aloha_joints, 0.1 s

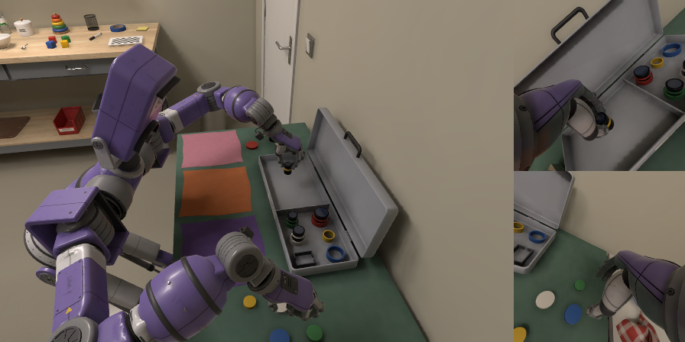R joints 138 66 -83 104 -104 76 -141, 580 -300 953, 0 0 -100, 100 -1 0, 58, tips 15 10 125, 24 84 126, 6 83 126, -10 41 66. L joints 135 61 -85 112 70 -78 53, 569 238 920, -1 0 -100, -100 -3 1, 21, tips 14 -27 124, 23 -63 125, 6 -62 125, -10 -43 55. Torso joints 264. Base. Camera 535 -638 1613, -7 77 -64, 100 9 0
[2.350, 1.072, -1.478, 1.949, 1.213, -1.356, 0.931, 0.22, 0.014, -0.027, 0.124, 0.023, -0.063, 0.125, 0.006, -0.062, 0.125, -0.010, -0.043, 0.055, 2.407, 1.155, -1.457, 1.811, -1.819, 1.332, -2.456, 0.61, 0.015, 0.010, 0.125, 0.024, 0.084, 0.126, 0.006, 0.083, 0.126, -0.010, 0.041, 0.066, 0.264, 0.000, 0.000, 0.000]

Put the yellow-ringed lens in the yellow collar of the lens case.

[2.400, 0.924, -1.545, 1.855, 1.211, -1.325, 0.965, 0.06, 0.016, -0.041, 0.120, 0.022, -0.055, 0.122, 0.006, -0.057, 0.122, -0.010, -0.043, 0.056, 2.447, 1.156, -1.494, 1.810, -1.805, 1.324, -2.455, 0.61, 0.015, 0.010, 0.125, 0.024, 0.084, 0.126, 0.006, 0.083, 0.126, -0.010, 0.041, 0.066, 0.262, 0.000, 0.000, 0.000]
